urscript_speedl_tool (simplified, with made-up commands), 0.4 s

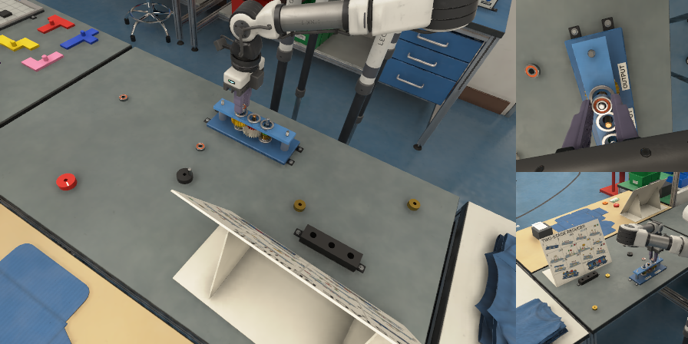R 7 568 661, -1 100 1, 50 0 86, 25. Base. Camera 662, 7 79 61, 100 -9 0

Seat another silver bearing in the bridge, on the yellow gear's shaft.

speedl(in_tool([0.002, 0.000, 0.020, 0.00, 0.00, 0.00]), a=5)
rq_move(255)
set_base([0.000, 0.000, 0.000])
